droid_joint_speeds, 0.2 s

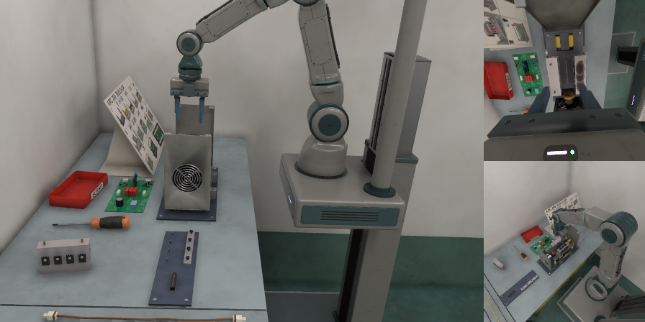R joints 6 10 0 115 0 55 85, 473 -40 249, 0 0 -100, -100 0 0, 58. Torso joints 505. Base. Camera 388 1250 639, -6 -92 -38, -100 4 6

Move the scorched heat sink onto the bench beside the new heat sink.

[0.05, -0.23, -0.03, 0.29, 0.05, -0.05, -0.10, 0.43, 0.000, 0.000, 0.000, 0.00]
